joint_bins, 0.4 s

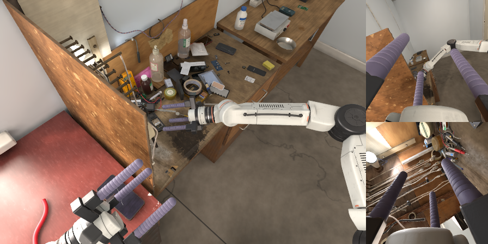R joints 108 54 64 91 -51 -9 40, 828 -199 181, 76 57 -32, 3 -52 -86, 84. L joints 142 42 39 89 77 -87 97, 598 87 509, -13 -97 21, -99 11 -11, 98. Torso joints 577. Camera 464 179 959, 33 -44 -83, -75 -66 5

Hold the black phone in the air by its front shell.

130 107 122 108 123 92 115 184 125 127 137 135 136 129 126 215 128
